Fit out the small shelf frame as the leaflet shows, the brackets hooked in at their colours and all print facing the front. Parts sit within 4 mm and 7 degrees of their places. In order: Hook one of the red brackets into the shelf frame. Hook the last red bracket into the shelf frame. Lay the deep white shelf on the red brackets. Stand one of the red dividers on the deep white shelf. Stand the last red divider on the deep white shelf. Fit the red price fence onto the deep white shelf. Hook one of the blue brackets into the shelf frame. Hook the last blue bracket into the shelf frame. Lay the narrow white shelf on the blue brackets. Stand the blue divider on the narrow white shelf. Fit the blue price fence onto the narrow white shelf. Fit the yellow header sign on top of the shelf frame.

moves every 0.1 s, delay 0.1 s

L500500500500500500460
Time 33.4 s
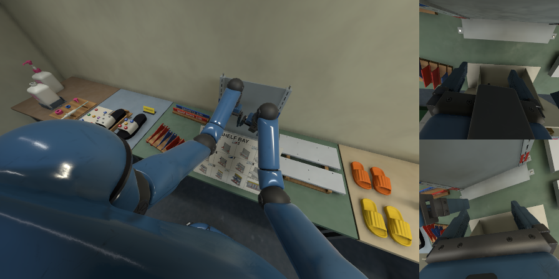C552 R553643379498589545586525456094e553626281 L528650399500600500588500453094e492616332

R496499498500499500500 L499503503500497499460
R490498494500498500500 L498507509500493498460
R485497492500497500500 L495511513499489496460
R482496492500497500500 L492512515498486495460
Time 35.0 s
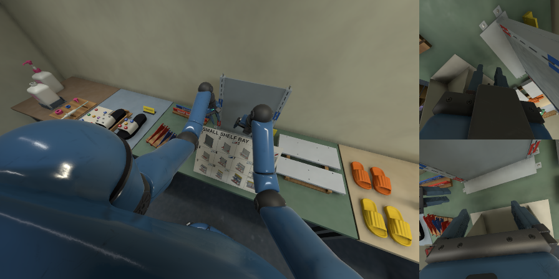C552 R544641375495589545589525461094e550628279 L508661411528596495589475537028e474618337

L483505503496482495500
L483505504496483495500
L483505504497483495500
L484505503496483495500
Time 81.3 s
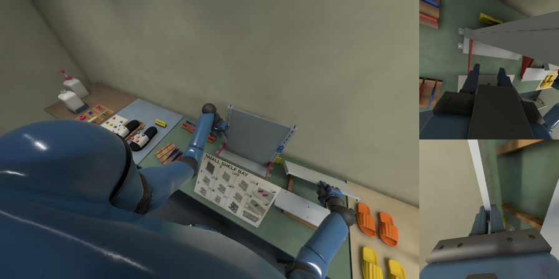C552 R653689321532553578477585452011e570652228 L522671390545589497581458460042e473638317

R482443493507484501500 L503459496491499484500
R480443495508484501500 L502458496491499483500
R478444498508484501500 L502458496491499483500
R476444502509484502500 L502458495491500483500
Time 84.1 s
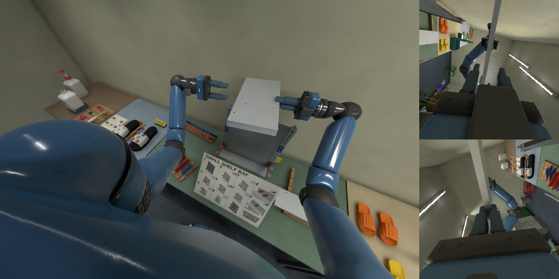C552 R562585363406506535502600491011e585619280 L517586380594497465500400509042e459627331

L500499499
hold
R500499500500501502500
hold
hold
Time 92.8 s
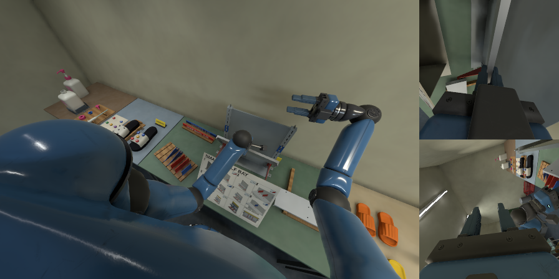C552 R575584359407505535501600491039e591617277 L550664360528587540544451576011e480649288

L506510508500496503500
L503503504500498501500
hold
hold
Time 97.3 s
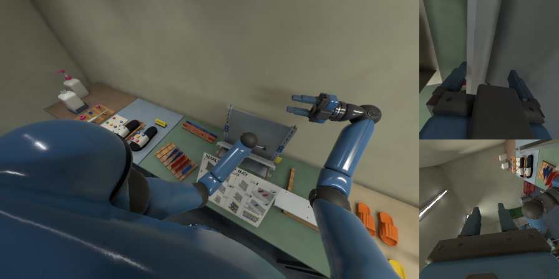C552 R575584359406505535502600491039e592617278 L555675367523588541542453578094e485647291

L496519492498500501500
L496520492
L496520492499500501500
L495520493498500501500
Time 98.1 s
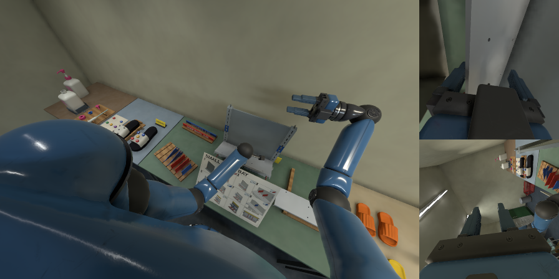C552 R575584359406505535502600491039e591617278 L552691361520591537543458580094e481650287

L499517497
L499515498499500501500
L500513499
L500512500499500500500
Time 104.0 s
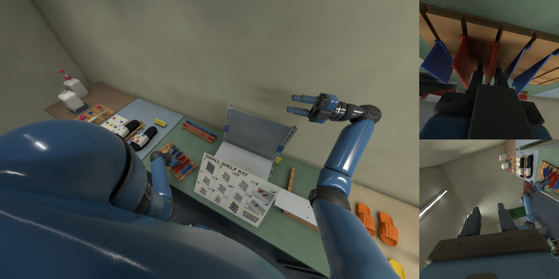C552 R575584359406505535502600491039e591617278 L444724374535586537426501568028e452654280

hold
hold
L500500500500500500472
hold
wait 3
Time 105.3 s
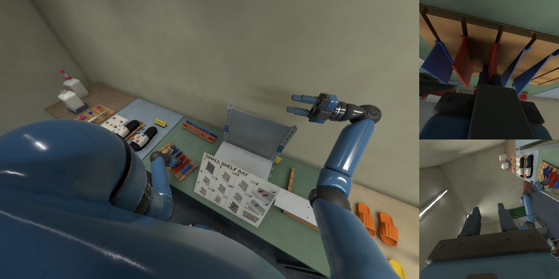C552 R575584359406505535502600491039e591617278 L444724374535586537426501568007e452654280

R516492499501503499500 L501477500
R522489499501504499500 L506468500501503501500
R523489498501504499500 L513463501502508502500
R518492498501503500500 L522461502503513503500
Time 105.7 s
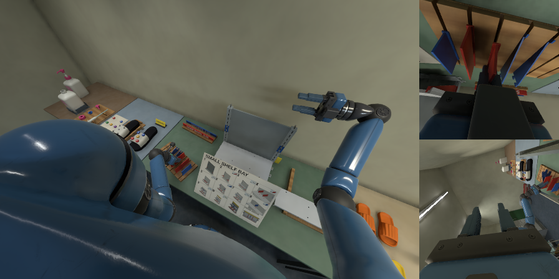C552 R581581359408505539502600492039e595615277 L445716374535586537428500569007e453654278

R511495499501502500500 L527462502504516503500
R504497501 L526467503504515503500
R501499501 L522474503503513502500
L516483502502509501500
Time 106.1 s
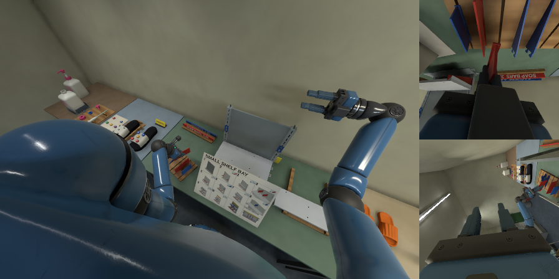C552 R586579358409505541502600493039e597613277 L455699375538586534444493582007e454654278

L510489501501506501500
L505494500501503500500
hold
hold
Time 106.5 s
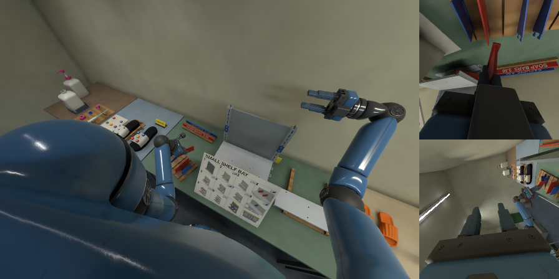C552 R586579358409505541502600493039e597613277 L460694375540586532452490587007e454654279

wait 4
R500500500
hold
hold
B500501500
B502508500
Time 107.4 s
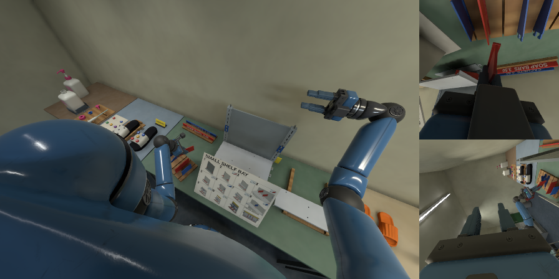C552 R586579359409505541502600493039e597613277 L460694375540586532452490587007e454654279

B504520500
B507535499
B509547499
B511554500
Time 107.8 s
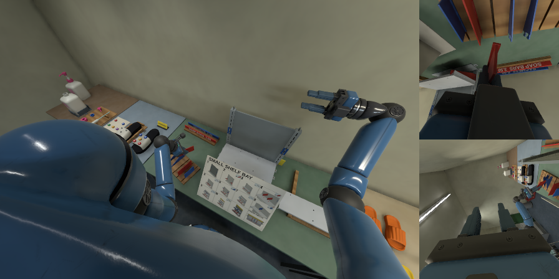C552 R586579359409504542502600494039e597613277 L459693376540586532452489587007e454654279

B512557500
B512555499
B510549499
B508539499
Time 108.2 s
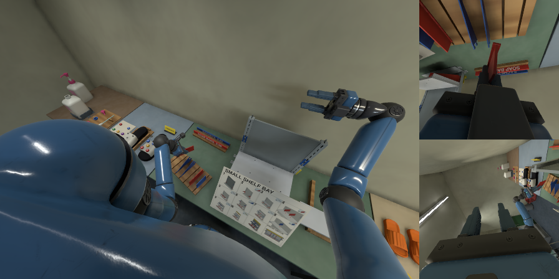C552 R586579358409505541503600493039e601613274 L461695375541586532452491587007e458654276

B505527499
B502512500
hold
hold
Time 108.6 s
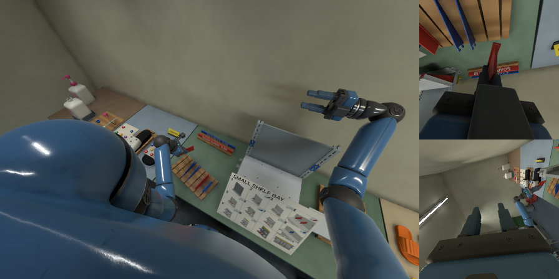C552 R586579358409505541503600493039e599613276 L461695375541586532452491587007e456654278

hold
hold
hold
hold
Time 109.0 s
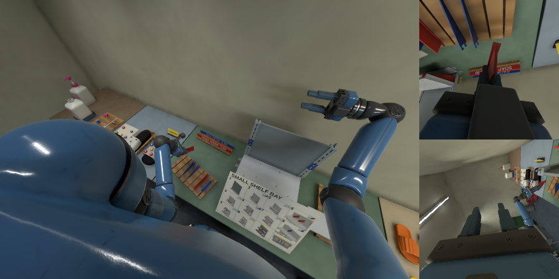C552 R586579359409505542502600493039e597613277 L460694375540586532452490587007e453654280

hold
hold
hold
L505498497501504501500
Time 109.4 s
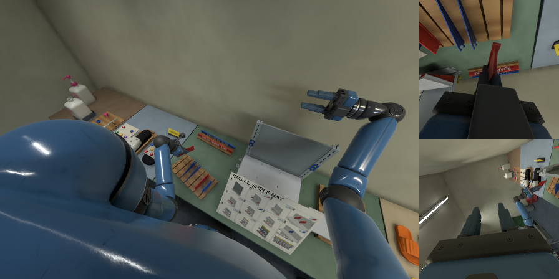C552 R586579358409505541502600493039e598613277 L460694375541586532452490587007e454654279

L509499497502509502500
L512500496503513503500
L514499495504516504500
L516499494504518505500
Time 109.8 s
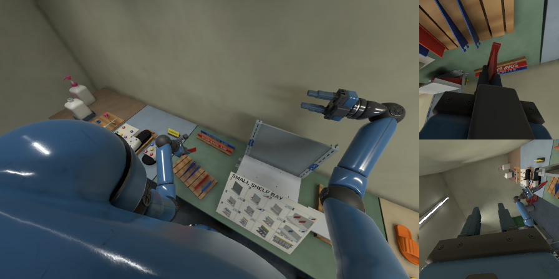C552 R586579359409505541502600493039e597613277 L464694374542586529466485593007e454654279

L517499493504518505500
L517498493504518504500
L517498493504518504500
L516498494504518504500
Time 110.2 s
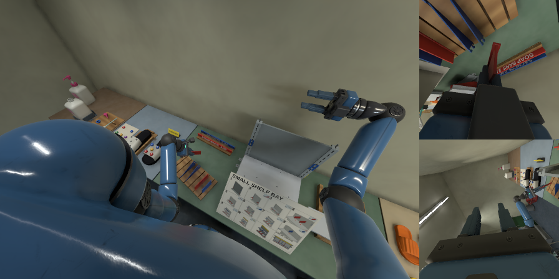C552 R586579359409505541502600493039e597613277 L472693371543588522494478597007e455654279

L516499494504518504500
L516499494504518504500
L516499494504518504500
L516498494504518504500
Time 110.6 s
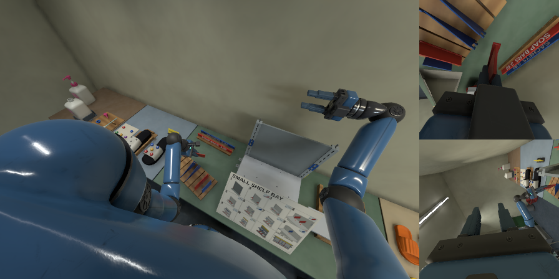C552 R586579359409505541502600493039e598613277 L479693368542589516522472593007e457654280

L516498493504518505500
L516499493504518505500
L516499494504518504500
L516499494504518504500
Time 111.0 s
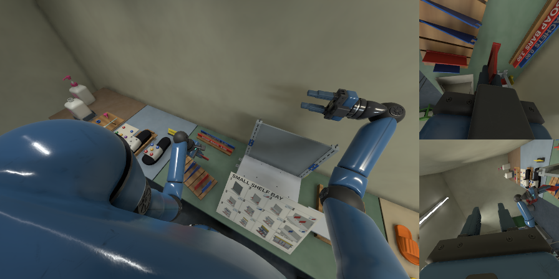C552 R586579359409505541502600493039e597613277 L487692365539592510552469580007e458654281

L515499494504517504500
L515498494504517504500
L515498494504518504500
L516499494504518504500
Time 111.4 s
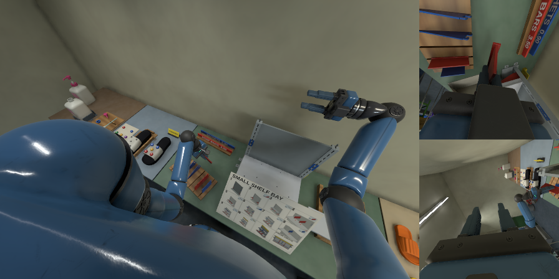C552 R586579359409505541502600493039e598613277 L493692363536593506571469563007e459654282

L516499494504518504500
L515499494504518505500
L515498494504518505500
L515498494504518504500
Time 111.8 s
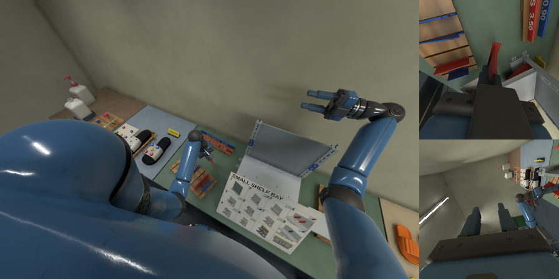C552 R586579359409505541502600493039e597613277 L500692361530595503587471539007e462653283

L515498494504518504500
L515499494504518504500
L515499494504518504500
L515498495504517504500
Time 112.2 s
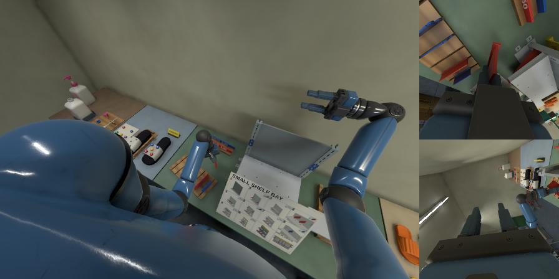C552 R586579359409505541502600493039e597613277 L506691358524597501596476512007e464653285

L515498495503517504500
L515498495503518505500
L515498495504518505500
L515499494504518504500
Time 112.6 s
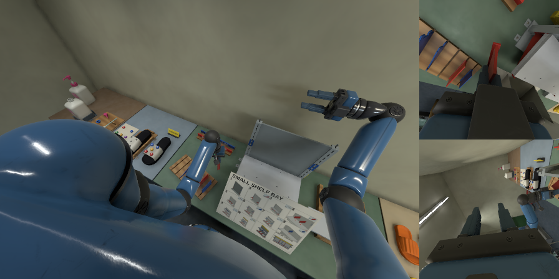C552 R586579359409505541502600493039e597613277 L513691356517598501597483484007e467652286

L515499494504518504500
L515498495504518504500
L515498495504518504500
L515498495504518505500
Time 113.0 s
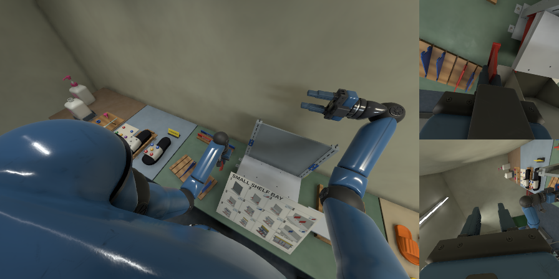C552 R586579359409505541502600493039e597613277 L521690354511599503588492454007e471651287

L515498495504517505500
L515498495503517504500
L515498495503518504500
L515497496504518504500
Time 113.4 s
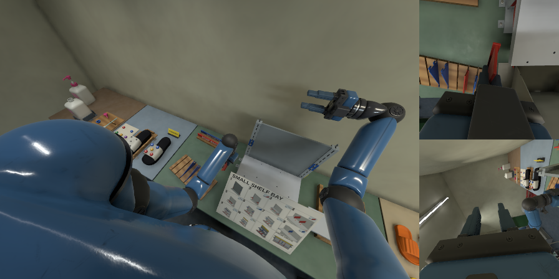C552 R586579359409505541502600493039e597613277 L526690352506600506575500434007e474651288

L516498496504518505500
L516498495504518505500
L515498495504517504500
L513498496503515503500
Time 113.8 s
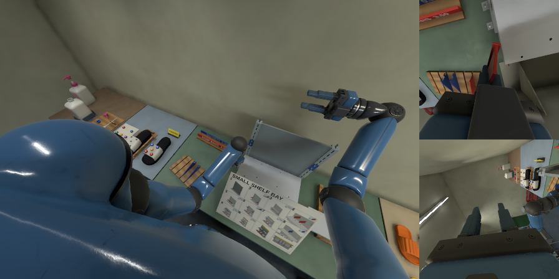C552 R586579359409505541502600493039e597613277 L534689350501599511554509416007e478650288

L511498497502513503500
L508498497502510503500
L505499498502506502500
hold
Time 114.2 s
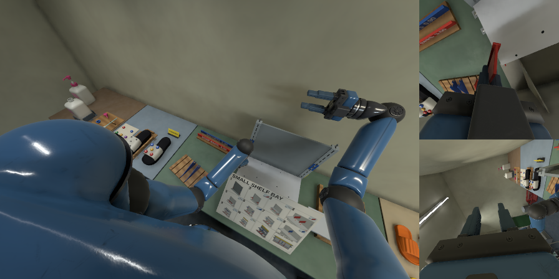C552 R586579359409505541502600493039e597613277 L538688348498599515537515408007e481649288

L501500500500501500500
hold
hold
hold
hold
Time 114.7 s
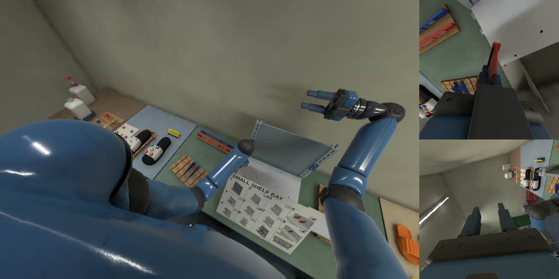C552 R586579359409505541502600493039e597613277 L538688349498599515536515408007e482649288

L503499499501504501500
L507498498502508502500
L511498496502512503500
L514498496503516504500
L516498496504517505500
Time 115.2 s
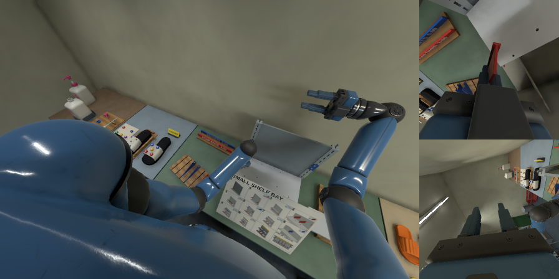C552 R586579359409505541502600493039e598613277 L542688348497598518522518404007e484648288

L516498495504517505500
L515498495503517504500
L515499496503517504500
L516500496503517504500
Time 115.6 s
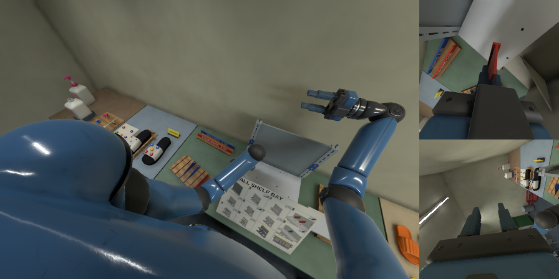C552 R586579359409505541502600493039e597613277 L549687346496597524495524403007e488647287

L516500495504517504500
L516499495504517505500
L516499496504517505500
L516500495503517504500
